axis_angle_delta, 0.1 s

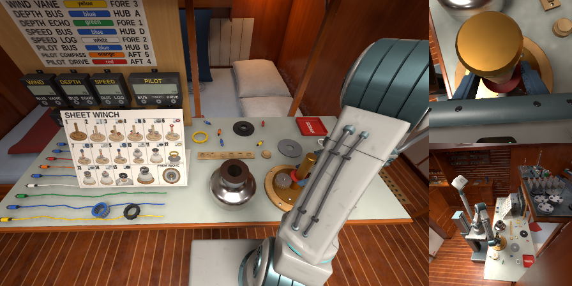R 352 -161 100, 15 60 -79, 97 -25 0, 59. Base. Head -1 47. Camera 3 149 646, 68 -1 -73, -1 -100 0

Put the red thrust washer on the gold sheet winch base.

position: 0.0 0.0 -0.7; rotation: -0.94 -0.30 -0.17 0.3; gripper: 5.0
base: 0.0 0.0 0.0
